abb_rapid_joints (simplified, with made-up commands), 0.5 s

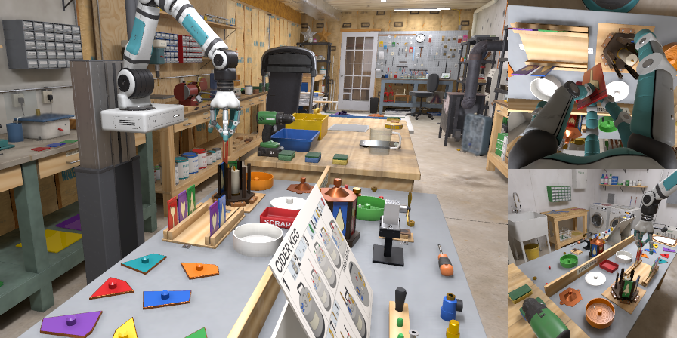R joints 15 14 118 -1 48 -55, 496 -119 296, 0 -1 -100, 77 64 -1, 2, tips 0 -8 146, 91 -30 144, 6 7 147, -6 7 148, -89 -29 145. Torso joints 791. Base. Camera 1043 -1468 554, -30 92 -26, 95 31 1
MoveAbsJ [15.1,14.2,117.8,-0.6,47.9,-54.6], v10, fine, tool0;
g_MoveTo 1.5;
Set_thumb [0.0,-7.7,145.9];
Set_index [91.2,-29.8,144.0];
Set_middle [6.0,7.4,147.4];
Set_ring [-5.8,7.0,148.0];
Set_little [-89.1,-28.7,145.1];
Set_torso [790.6];
Set_base [0.0,0.0,0.0];

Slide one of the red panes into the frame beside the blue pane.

MoveAbsJ [7.4,8.2,126.6,0.0,45.3,-65.5], v200, fine, tool0;
g_MoveTo 0.0;
Set_thumb [0.0,4.5,139.1];
Set_index [88.9,-28.7,145.4];
Set_middle [-3.8,-3.7,138.4];
Set_ring [3.6,-4.5,138.2];
Set_little [-89.0,-28.6,145.2];
Set_base [0.1,0.0,0.0];
